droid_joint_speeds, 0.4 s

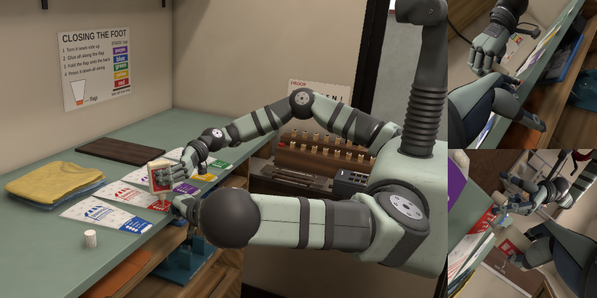R joints 111 9 32 66 -47 -22 -133, 625 85 880, 71 65 -28, -67 74 1, 23, tips 13 18 105, 17 54 105, 3 53 105, -11 52 102. L joints 111 47 48 119 -2 33 -74, 555 92 783, 44 -25 -86, -74 44 -51, 62, tips 12 10 103, 13 -91 103, 5 -37 63, -9 -34 55. Torso joints 535. Base. Camera 77 902 1331, 39 -85 -35, -90 -43 4

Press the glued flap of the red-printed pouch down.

[0.00, 0.00, 0.00, 0.00, 0.00, 0.00, 0.00, 0.90, 0.000, 0.000, 0.000, 0.000, 0.000, 0.000, 0.000, 0.000, 0.000, 0.000, 0.000, 0.000, 0.04, 0.05, -0.02, 0.02, 0.01, -0.04, -0.01, 0.25, 0.000, 0.000, 0.000, 0.000, 0.003, 0.000, 0.000, 0.000, 0.000, 0.000, 0.000, 0.000, 0.000, 0.000, 0.000, 0.000]
